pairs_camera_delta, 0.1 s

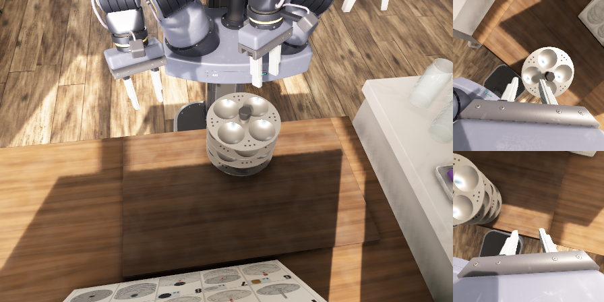R -174 -114 768, 10 79 61, -89 35 -30, 44. L 83 -162 741, 7 66 74, -70 57 -44, 44. Base. Camera 754, 6 -56 -82

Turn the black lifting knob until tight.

R: position x=+0 y=+0 z=+0 | L: position x=+22 y=-25 z=+10 rotation rx=-4.3 ry=+3.9 rz=-2.9 | base forward=+0 left=+0 turn_left=+0.0
